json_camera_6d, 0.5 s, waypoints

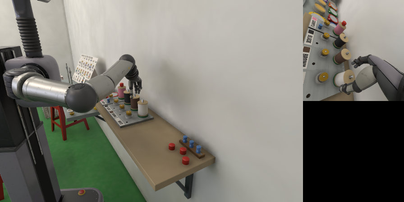R -86 -36 940, 2 93 36, 29 -35 89, 62, tips 12 2 104, 20 77 106, 5 76 106, -8 34 55. Base. Camera 462, -1 -93 -38
{"arm": {"position": [-0.086, -0.036, 0.940], "rotation": [-0.955, -0.092, 0.281, 0.295, -0.353, 0.888], "gripper": 0.062, "thumb": [0.012, 0.002, 0.104], "index": [0.020, 0.077, 0.106], "middle": [0.005, 0.076, 0.106], "ring": [-0.008, 0.034, 0.055]}, "base": [0.000, 0.000, 0.000]}

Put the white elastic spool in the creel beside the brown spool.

{"arm": {"position": [-0.120, 0.058, 0.967], "rotation": [-0.902, 0.167, -0.399, -0.432, -0.340, 0.835], "gripper": 0.063, "thumb": [0.012, 0.001, 0.104], "index": [0.020, 0.077, 0.106], "middle": [0.005, 0.077, 0.106], "ring": [-0.008, 0.034, 0.055]}, "base": [0.000, 0.000, 0.000]}
